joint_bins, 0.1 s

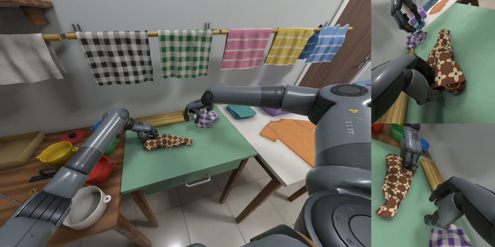R joints 81 76 -86 98 108 -37 -14, 648 -221 883, 3 5 -100, 70 72 6, 34, tips 17 21 123, 26 72 124, 6 72 124, -13 40 67. L joints 50 23 -31 73 74 -74 -46, 651 26 799, 2 -9 -100, -16 98 -9, 31, tips 17 -24 124, 26 -69 125, 6 -74 127, -13 -41 67. Torso joints 555. Base. Head -17 40. Camera 131 -25 1319, 73 -23 -64, -30 -95 0

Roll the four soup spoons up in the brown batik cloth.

128 128 128 128 128 128 128 90 128 128 128 128 128 128 128 128 128 128 128 128 128 128 128 127 128 128 128 77 128 128 128 128 128 128 128 129 127 128 128 128 128 128 128 128 128 128
